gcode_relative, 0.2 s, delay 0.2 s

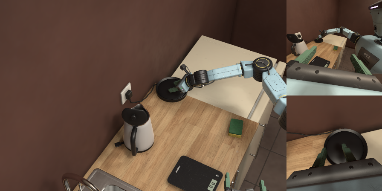R 391 -750 82, 52 -52 -68, -71 -70 -1, 50. L 397 45 416, -37 -90 -25, -90 41 -16, 110. Camera 864 627 1619, -14 -66 -74, -97 25 -4

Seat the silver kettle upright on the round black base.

T1 G91 G1 X0.9 Y-3.7 Z-3.0 A0.2 B0.9 C4.3 S59.7
